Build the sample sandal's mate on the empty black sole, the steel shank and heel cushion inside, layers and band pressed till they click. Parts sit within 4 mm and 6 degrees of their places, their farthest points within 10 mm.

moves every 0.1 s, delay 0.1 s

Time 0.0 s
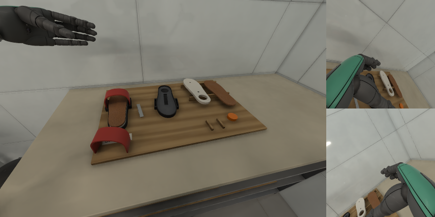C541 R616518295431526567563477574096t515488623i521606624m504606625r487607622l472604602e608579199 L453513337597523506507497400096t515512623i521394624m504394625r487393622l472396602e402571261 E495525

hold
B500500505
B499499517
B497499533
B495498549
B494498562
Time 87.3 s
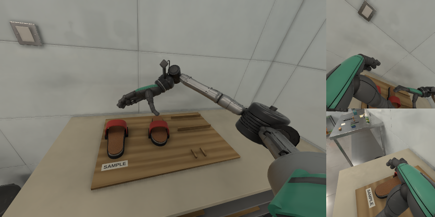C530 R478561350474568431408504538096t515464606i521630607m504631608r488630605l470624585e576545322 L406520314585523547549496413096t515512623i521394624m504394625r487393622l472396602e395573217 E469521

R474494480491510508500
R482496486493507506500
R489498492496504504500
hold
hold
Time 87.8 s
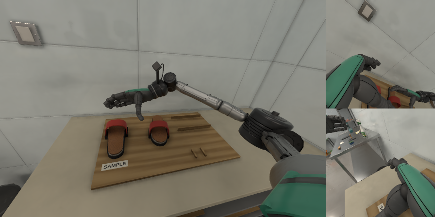C530 R469559343461557428412500548096t515464606i521630607m504631608r488630605l470624585e578547320 L406520314585523547549496413096t515512623i521394624m504394625r487393622l472396602e395573217 E469521

hold
hold
hold
hold
hold
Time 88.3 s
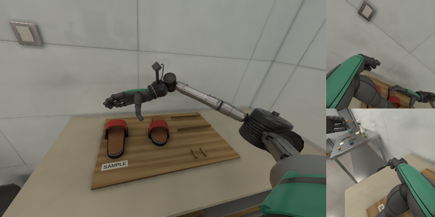C530 R469559343461557428412500548096t515464606i521630607m504631608r488630605l470624585e578547320 L406520314585523547549496413096t515512623i521394624m504394625r487393622l472396602e395573217 E469521

hold
hold
hold
hold
hold
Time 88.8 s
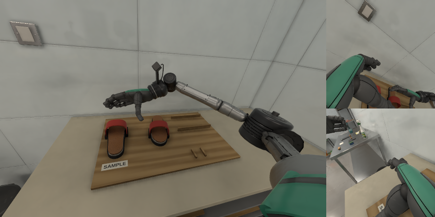C530 R469559343461557428412500548096t515464606i521630607m504631608r488630605l470624585e578547320 L406520314585523547549496413096t515512623i521394624m504394625r487393622l472396602e395573217 E469521

done
